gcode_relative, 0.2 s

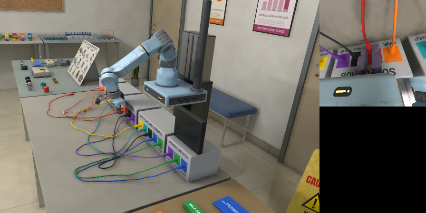R 520 287 58, -26 0 -97, 0 -100 0, 11. Base. Camera 1017 1550 630, -47 -80 -37, -87 48 7

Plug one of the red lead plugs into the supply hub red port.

G91 G1 X-3.0 Y-0.3 Z-0.2 A0.0 B0.0 C0.0 S0.0
